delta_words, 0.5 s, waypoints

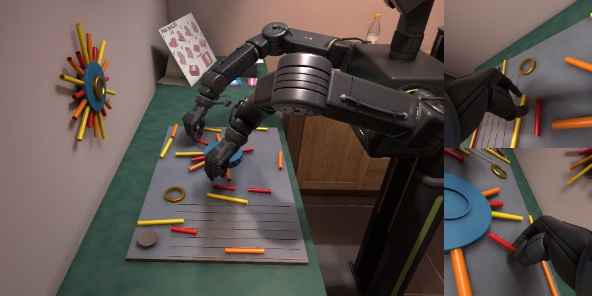R -89 597 974, 0 100 0, -72 0 -69, 1, tips 13 29 104, 14 47 105, 5 38 56, -9 35 50, -18 34 46. L -12 567 725, 2 100 -3, 87 0 48, 10, tips 12 -24 105, 13 -55 105, 6 -37 60, -8 -34 54, -18 -33 49. Base. Camera 635, 0 55 84, 100 0 0

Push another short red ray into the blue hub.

R right 1 down 6 away 1 ccw 1 close 1t500506498i501496498m500500500r500500500l500500500 L left 54 down 10 near 143 tipaway 1 ccw 44 tipleft 1 open 1t500501500i500500500m499500503r500501502l500500501 B500500500
